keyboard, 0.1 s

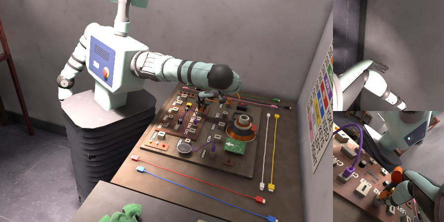R 195 742 1119, -15 99 5, -87 -16 46, 4, tips 5 23 105, 16 43 106, 5 37 56. L -381 1023 1452, 73 -35 59, 17 -74 -65, 81, tips 13 10 103, 18 -89 104, 3 -90 105. Base. Camera 1613, 2 56 82, 100 -4 0

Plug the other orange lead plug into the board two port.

R> x4
